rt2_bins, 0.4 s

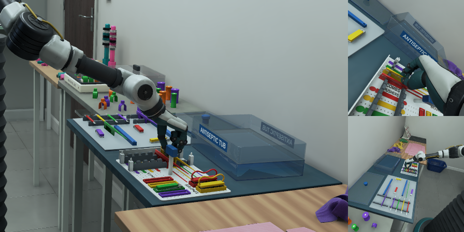R 345 -659 37, 6 1 -100, 93 -35 5, 0, tips 15 38 124, 24 53 126, 6 54 125, -10 42 56, -22 42 51. Base. Camera -820 -1747 542, 71 66 -24, 69 -72 6

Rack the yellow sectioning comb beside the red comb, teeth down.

0 128 128 124 127 129 134 255 128 128 128 128 128 128 128 128 128 128 128 128 128 128 128 128 128 128
